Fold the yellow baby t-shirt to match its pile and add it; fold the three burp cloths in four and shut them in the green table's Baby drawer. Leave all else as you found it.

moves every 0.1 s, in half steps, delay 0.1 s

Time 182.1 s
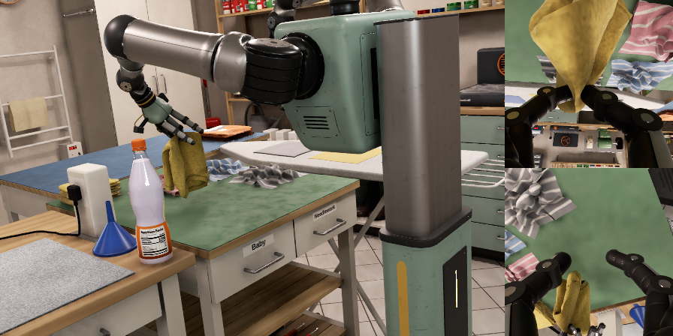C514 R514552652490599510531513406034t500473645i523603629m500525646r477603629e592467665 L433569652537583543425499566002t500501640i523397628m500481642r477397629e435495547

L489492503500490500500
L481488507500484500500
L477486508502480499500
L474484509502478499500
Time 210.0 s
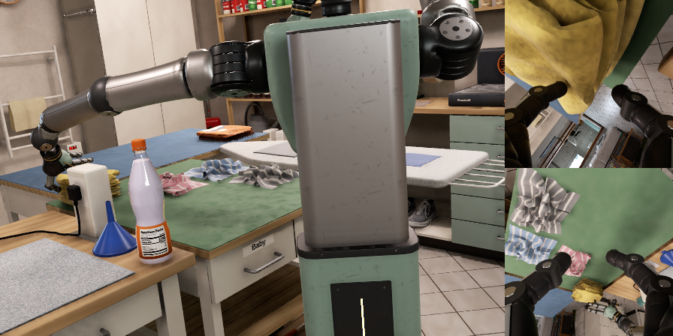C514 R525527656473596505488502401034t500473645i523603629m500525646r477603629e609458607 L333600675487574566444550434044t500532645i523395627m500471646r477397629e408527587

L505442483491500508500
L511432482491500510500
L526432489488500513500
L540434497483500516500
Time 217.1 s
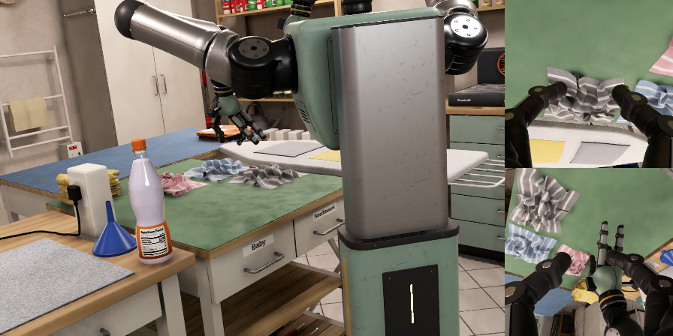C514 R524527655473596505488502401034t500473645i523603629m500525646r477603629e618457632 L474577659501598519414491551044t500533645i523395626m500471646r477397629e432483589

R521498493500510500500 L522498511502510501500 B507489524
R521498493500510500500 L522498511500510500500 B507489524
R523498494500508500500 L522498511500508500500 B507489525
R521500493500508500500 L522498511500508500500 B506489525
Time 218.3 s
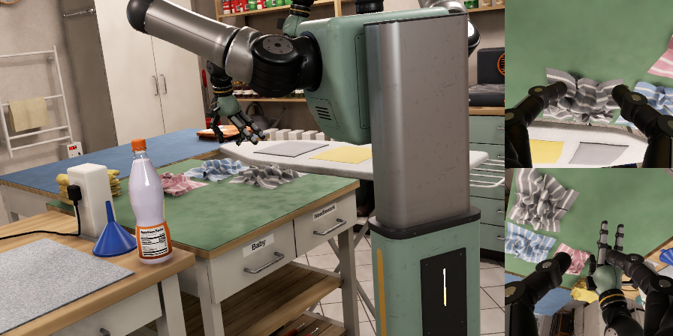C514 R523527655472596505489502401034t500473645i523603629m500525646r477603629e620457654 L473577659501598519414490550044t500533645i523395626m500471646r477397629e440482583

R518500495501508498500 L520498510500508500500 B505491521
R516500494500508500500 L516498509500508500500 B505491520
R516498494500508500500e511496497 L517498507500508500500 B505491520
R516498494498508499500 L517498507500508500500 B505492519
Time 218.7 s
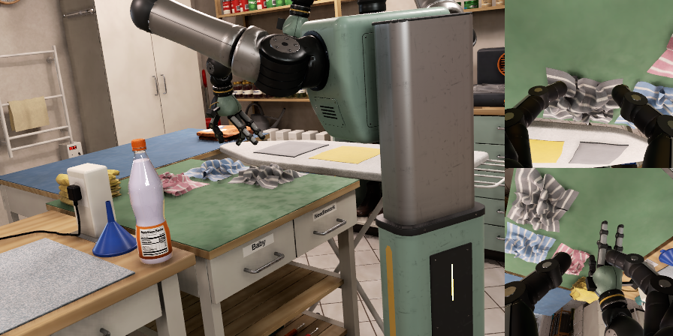C514 R523527655472596505489502401034t500473645i523603629m500525646r477603629e619457660 L473577659500598520414490550044t500533645i523395626m500471646r477397629e443481581

R516498494500508500500 L517498507500506500500 B505492518
R514500496500506500500 L515500506500506500500 B505493517
R514498496500506500500 L514500508500506500500 B504493516
R514498496500506500500 L514498508500506500500 B504493514
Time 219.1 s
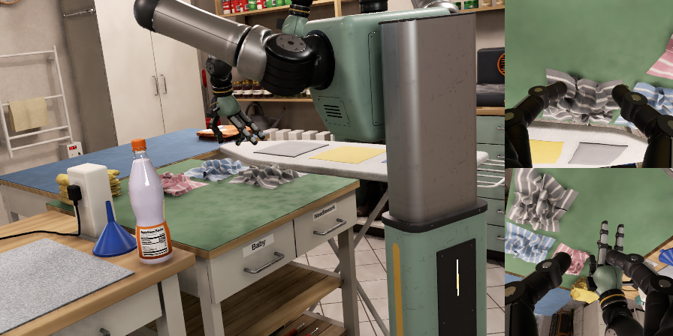C514 R523527655473596504489501401034t500473645i523603629m500525646r477603629e617457666 L473577658500598520414490550044t500533645i523395626m500471646r477397629e445481580

R512498495500504500500 L513498504500506500500 B504494513
R512498495500504500500 L513496504e508494509 B503495512
R509500496500504500500 L509498505500504500500 B503495511
R509498496500504500500 L508498502500504500500 B503496510
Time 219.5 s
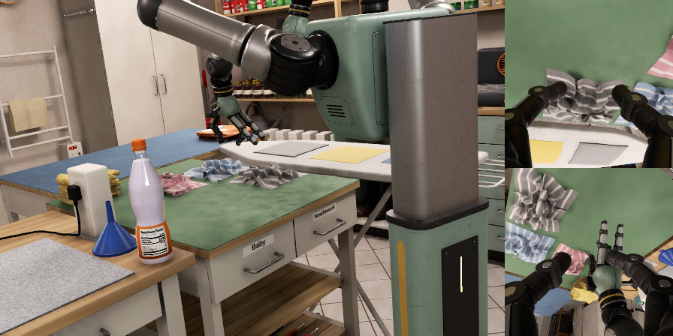C514 R523527655473596504490502401034t500473645i523603629m500525646r477603629e616457671 L473576658500598519414490550044t500533645i523395626m500471646r477397629e448480579

R509498498500504500500 L508498502500504500500 B502496509
R507500498 L508500502 B501497507
R507500496500502500500 L508498502502502501500 B501497506
R507498496 B501498505
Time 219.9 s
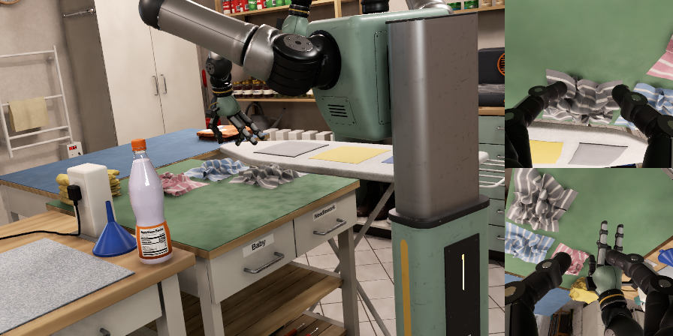C514 R523527655473596504490501401034t500473645i523603629m500525646r477603629e615457673 L473577658500598519414490550044t500533645i523395626m500471646r477397629e449480578

R505498497500502500500 L504498499500502500500
B501499501
hold
hold
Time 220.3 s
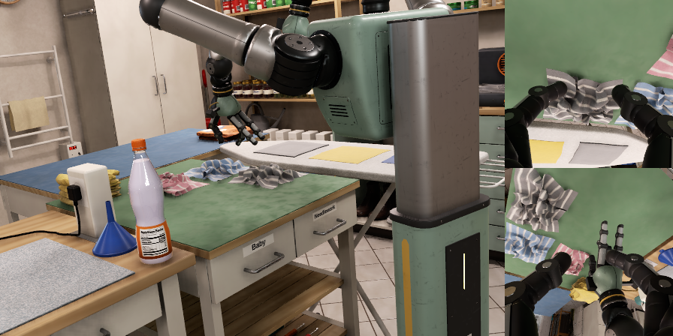C514 R523527655473596504489501401034t500473645i523603629m500525646r477603629e615457674 L473577658500598520414490550044t500533645i523395626m500471646r477397629e449480578

hold
hold
hold
R502506499e498508501 L502506499e501508504
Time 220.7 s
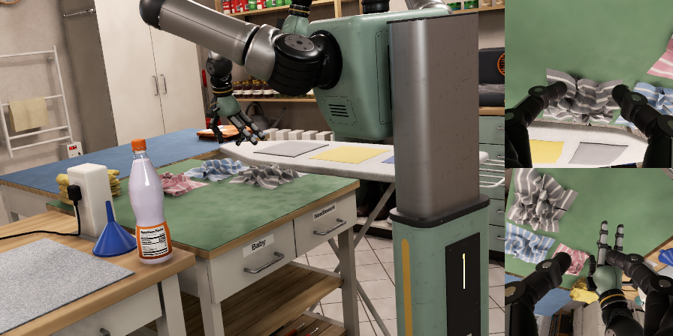C514 R523527655473596504489501401034t500473645i523603629m500525646r477603629e615457674 L473577658500598520414490550044t500533645i523395626m500471646r477397629e449480578

R502520499e498524501 L502520499e501524504
R502538499e498540501 L501536498e501540504
R502548501e497546503 L500546500e499548504
R502550499e496548505 L502550501e498548506
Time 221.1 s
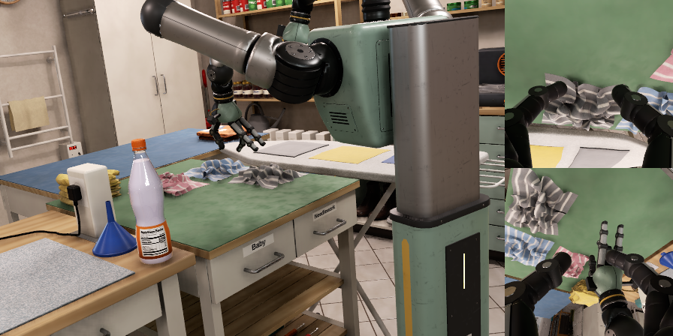C514 R523535655473596504489501401034t500473645i523603629m500525646r477603629e615464674 L473584658500598519414490550044t500533645i523395626m500471646r477397629e449487578

R502544499e497544503 L502544499e501544504
R502540499e498542501 L503540497e501542502
R502536499e498540499 L502536499e501542502
R503524497e499536496 L501524498e502534501
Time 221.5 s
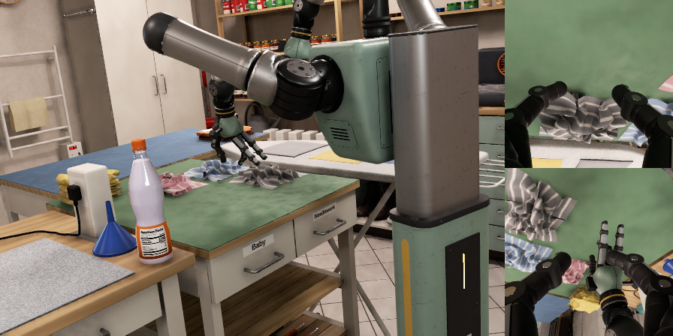C514 R523543655473596504489501401034t500473645i523603629m500525646r477603629e615471675 L473593658500598520414490550044t500533645i523395626m500471646r477397629e449494579

Re499520496
R502500499
hold
hold
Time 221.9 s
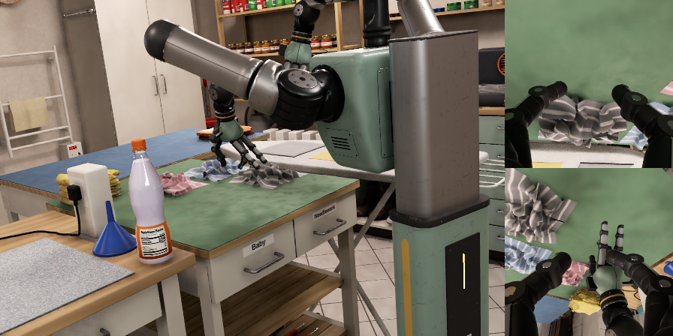C514 R523545655473596504489501401034t500473645i523603629m500525646r477603629e615476674 L473595658500598520414490550044t500533645i523395626m500471646r477397629e449499578

hold
R506512516501494498500t500501500 L510500503t500498500i500503503m500501500
R511526534501486498500 L517500505500502500500t500495500m500504500
R518540553501478496500 L522502509500504500500
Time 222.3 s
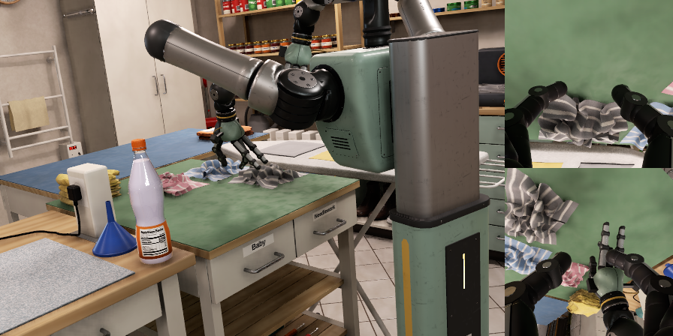C514 R524548658474596503494502400034t500473645i523603629m500525646r477603629e616478676 L474595659500598520414490550042t500531645i523396628m500471646r477397629e450499579

R521548564503472497500 L528502510498506499500t500495500i500501501m500504500
R518554566503470497500 L530504511498506499500t500498500m500503500r500501501
R517558563504470495500 L533506509t500493499i500503502m500510498r500504504
R516560559504470495500e503526520 L531508509500504500500t500499500i500501500m500501500r500501500
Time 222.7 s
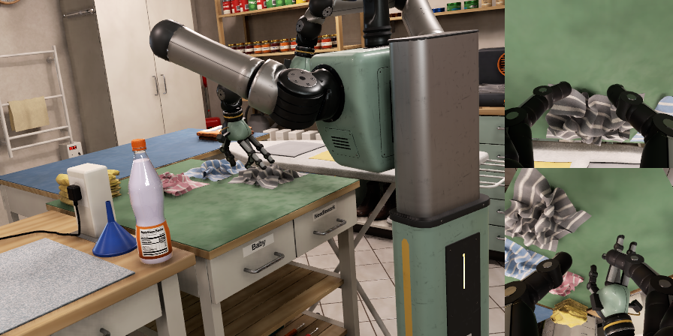C514 R528560673477597499517503401033t500474645i523603629m500525646r477603629e619485682 L480597662501598519416491554032t500527645i523398630m500477646r477398630e452499584

R514560554504470495500e501524519 L531510507500506500500t500494499i500501500m500507499r500502501
R510560551503470497500e493526519 L531510509500506500500t500501500i500498498m500496501r500498498
R509562548503470497500 L533510509498504499500
R509566546504470495500 L533512509498504499500i500499500
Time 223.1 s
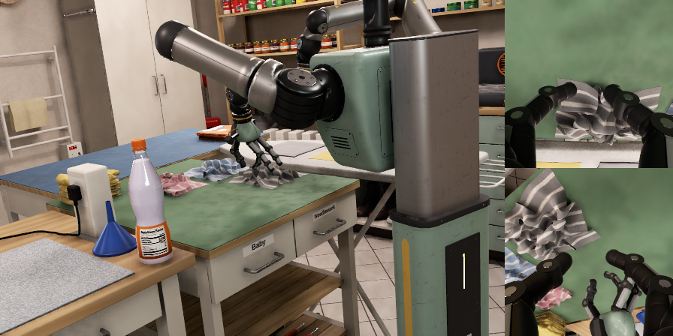C514 R530572683480598496537504407033t500474645i523603629m500525646r477603629e619489685 L486599664502598518418491557027t500524644i523399630m500479646r477399630e454499588

R507568542504472495500 L533514509500506500500i500499500
R503568538505474497500 L533516509500506500500
R502570536504476499500 L533518509498506499500
R503574534504476499500e479532515 L535522510498506499500e521508535
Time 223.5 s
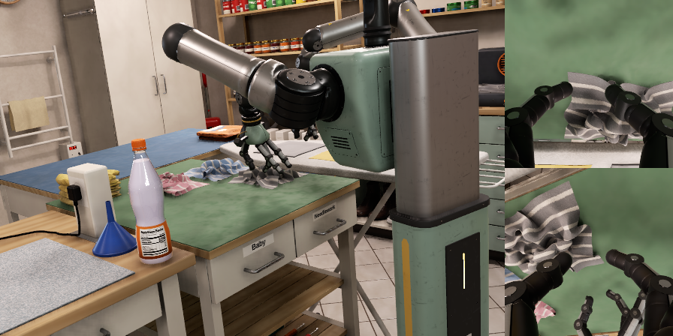C514 R531588693484599494556504417033t500474645i523603629m500525646r477603629e616495689 L493602666503599517420492560032t500526644i523397629m500476646r477397629e457501594

R501576532504476501500e477532514 L536526511498508499500
R500572527504478501500 L533528508499508502500
R500564521504480499500 L527526506500506500500
R500550515504486499500 L522520504
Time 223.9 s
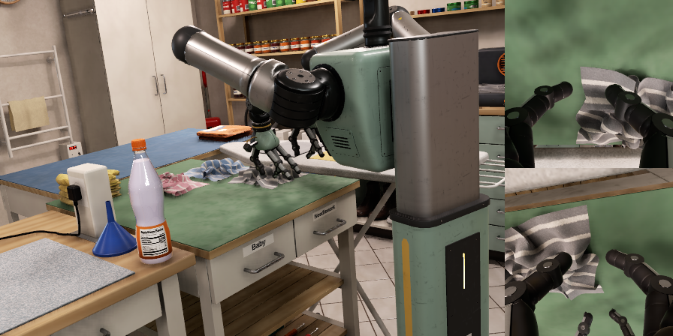C514 R531606701486599494571506430033t500474645i523603629m500525646r477603629e610504693 L501609669504599515424493565032t500526644i523397629m500476646r477397629e462504602

R498534508502490501500 L516514503500502500500
R499518502 L510506501
hold
hold
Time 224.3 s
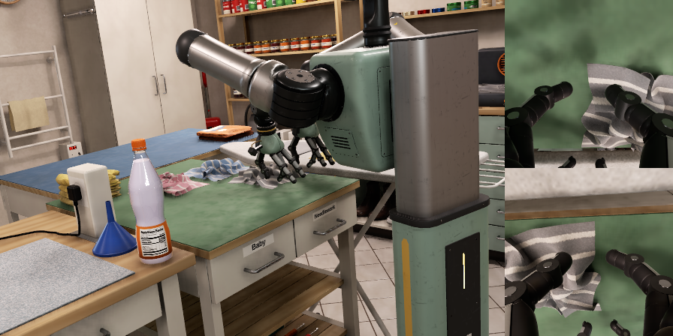C514 R531611702486599494574507433033t500474645i523603629m500525646r477603629e609507693 L503611670504599515425493565032t500526644i523397629m500476646r477397629e463505605

hold
hold
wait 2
R499498498 L497500495
hold
